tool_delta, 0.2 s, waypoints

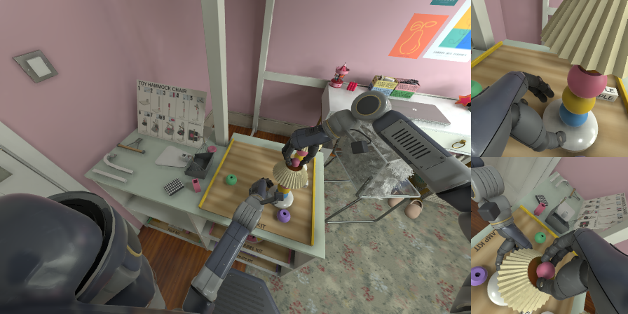R 202 421 352, 0 100 0, -98 0 22, 23, tips 16 28 125, 24 65 126, 6 65 126, -10 40 66, -22 39 60. L 158 614 342, 64 74 20, 20 8 -98, 58, tips 15 -10 124, 23 -83 126, 6 -83 125, -10 -40 66, -21 -39 59. Base. Camera 679, 1 75 66, 100 -1 0

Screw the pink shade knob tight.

R500499501500500459485t500511497i499498499m500497498r500500497l501500497 L506502520500500500501t500500500i500501500m500501500r500500500l501500500 B500500500
